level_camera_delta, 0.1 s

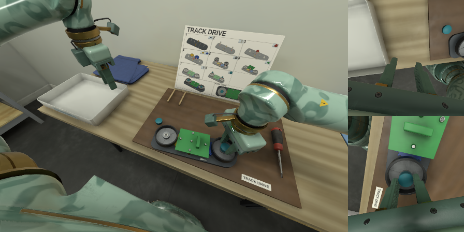R 171 352 161, 0 100 0, -18 0 98, 29. L -218 234 333, 0 100 0, 72 0 -69, 35. Base. Camera 425, 0 78 63, 100 0 0

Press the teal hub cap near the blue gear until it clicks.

R500512499500500500471 L500500500 B500500500
